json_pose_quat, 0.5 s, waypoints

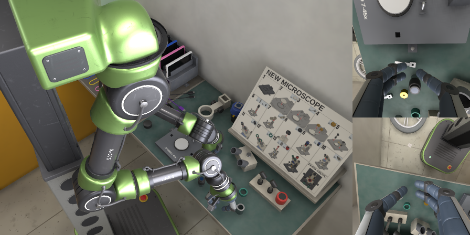R 306 -300 856, 0 0 -100, -51 86 0, 15, tips 0 -17 145, 12 15 147, -12 15 147. L 403 -70 773, -7 -1 -100, 99 13 -7, 19, tips 0 19 145, 12 -17 146, -12 -18 146. Base. Camera -59 -692 1991, 28 56 -78, 89 -45 0
{"right": {"position": [0.306, -0.300, 0.856], "rotation": [0.001, 0.266, -0.964, -0.002], "gripper": 0.015, "thumb": [0.000, -0.017, 0.145], "index": [0.012, 0.015, 0.147], "middle": [-0.012, 0.015, 0.147]}, "left": {"position": [0.403, -0.070, 0.773], "rotation": [0.023, -0.658, -0.753, 0.025], "gripper": 0.019, "thumb": [0.000, 0.019, 0.145], "index": [0.012, -0.017, 0.146], "middle": [-0.012, -0.018, 0.146]}, "base": [0.000, 0.000, 0.000]}

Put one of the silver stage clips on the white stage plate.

{"right": {"index": [0.012, 0.016, 0.147], "middle": [-0.012, 0.016, 0.147]}, "left": {"position": [0.404, -0.067, 0.742], "rotation": [0.023, -0.664, -0.747, 0.025], "index": [0.012, -0.018, 0.146], "middle": [-0.012, -0.017, 0.146]}}
